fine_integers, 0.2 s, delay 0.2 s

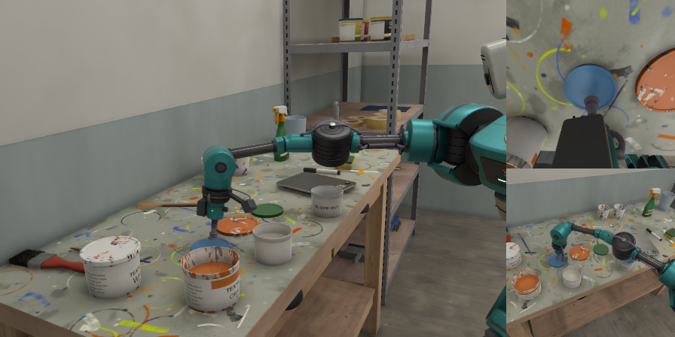R 635 -329 29, 13 -3 -99, -61 -79 -6, 0. Camera 838 602 468, -30 -91 -28, -95 32 -3
63474,-32949,2853,-29499,10079,-2033,0

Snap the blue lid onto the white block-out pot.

63772,-33060,451,-29459,10075,-2049,0
